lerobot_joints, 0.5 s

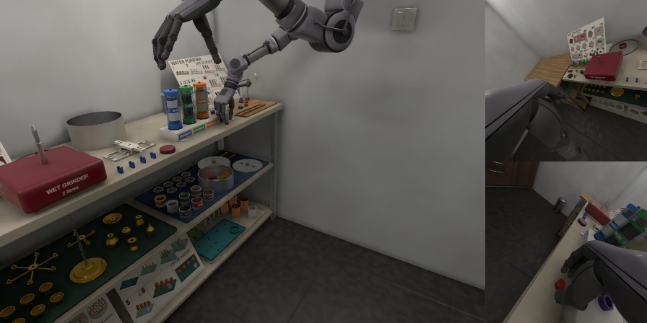R joints -20 22 85 57 -40 -59, 289 -354 849, -1 0 -100, 82 57 -1, 33, tips 15 23 124, 23 71 126, 5 71 125, -11 40 66, -27 38 59. L joints 19 3 107 3 -89 1, 553 286 1184, 0 0 -100, -100 0 0, 96, tips 15 12 123, 26 -105 124, 5 -106 125, -16 -106 122, -40 -102 103. Torso joints 716. Base. Camera 672 936 1252, -30 -85 -42, -94 35 -3
{"right_j1.pos": -19.8, "right_j2.pos": 22.4, "right_j3.pos": 85.1, "right_j4.pos": 57.4, "right_j5.pos": -40.4, "right_j6.pos": -58.5, "right_grip.pos": 34, "right_thumb_x.pos": 15.2, "right_thumb_y.pos": 22.8, "right_thumb_z.pos": 124.4, "right_index_x.pos": 22.6, "right_index_y.pos": 70.7, "right_index_z.pos": 125.6, "right_middle_x.pos": 5.0, "right_middle_y.pos": 71.0, "right_middle_z.pos": 124.9, "right_ring_x.pos": -11.3, "right_ring_y.pos": 40.1, "right_ring_z.pos": 65.8, "right_little_x.pos": -27.1, "right_little_y.pos": 37.8, "right_little_z.pos": 59.2, "left_j1.pos": 18.8, "left_j2.pos": 3.0, "left_j3.pos": 106.9, "left_j4.pos": 2.8, "left_j5.pos": -88.7, "left_j6.pos": 0.9, "left_grip.pos": 100, "left_thumb_x.pos": 15.0, "left_thumb_y.pos": 12.0, "left_thumb_z.pos": 123.1, "left_index_x.pos": 25.9, "left_index_y.pos": -105.4, "left_index_z.pos": 124.4, "left_middle_x.pos": 5.0, "left_middle_y.pos": -106.2, "left_middle_z.pos": 125.3, "left_ring_x.pos": -16.1, "left_ring_y.pos": -106.3, "left_ring_z.pos": 121.7, "left_little_x.pos": -39.7, "left_little_y.pos": -102.0, "left_little_z.pos": 103.2, "t1.pos": 716.1, "forward.pos": 0.0, "left.pos": 0.0, "turn_left.pos": 0.0}

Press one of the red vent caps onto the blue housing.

{"right_j1.pos": -18.1, "right_j2.pos": 21.6, "right_j3.pos": 81.4, "right_j4.pos": 58.8, "right_j5.pos": -39.7, "right_j6.pos": -61.7, "right_grip.pos": 22, "right_thumb_x.pos": 15.2, "right_thumb_y.pos": 30.7, "right_thumb_z.pos": 123.5, "right_index_x.pos": 22.2, "right_index_y.pos": 63.6, "right_index_z.pos": 124.6, "right_middle_x.pos": 5.0, "right_middle_y.pos": 66.9, "right_middle_z.pos": 125.0, "right_ring_x.pos": -11.5, "right_ring_y.pos": 40.0, "right_ring_z.pos": 65.9, "right_little_x.pos": -27.4, "right_little_y.pos": 37.7, "right_little_z.pos": 59.3, "left_j1.pos": 18.8, "left_j2.pos": 3.0, "left_j3.pos": 106.9, "left_j4.pos": 2.9, "left_j5.pos": -88.7, "left_j6.pos": 1.0, "left_grip.pos": 100, "left_thumb_x.pos": 15.0, "left_thumb_y.pos": 12.0, "left_thumb_z.pos": 123.1, "left_index_x.pos": 25.9, "left_index_y.pos": -105.4, "left_index_z.pos": 124.4, "left_middle_x.pos": 5.0, "left_middle_y.pos": -106.2, "left_middle_z.pos": 125.3, "left_ring_x.pos": -16.1, "left_ring_y.pos": -106.3, "left_ring_z.pos": 121.7, "left_little_x.pos": -39.7, "left_little_y.pos": -102.0, "left_little_z.pos": 103.2, "t1.pos": 716.1, "forward.pos": -0.2, "left.pos": 0.0, "turn_left.pos": 0.0}
